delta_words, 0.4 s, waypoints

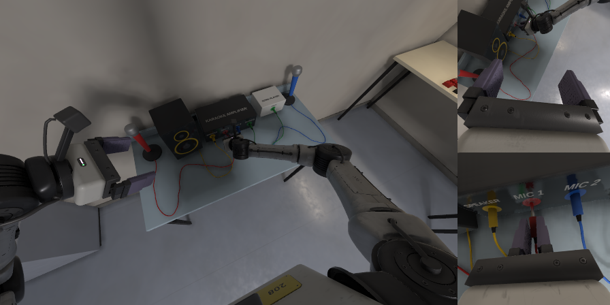R 1 684 420, -29 64 71, 92 0 39, 13. L -202 302 127, 53 67 52, 66 6 -75, 94. Camera 744, 0 90 44, 100 0 0

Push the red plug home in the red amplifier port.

R left 6 up 1 away 16 close 13 L right 0
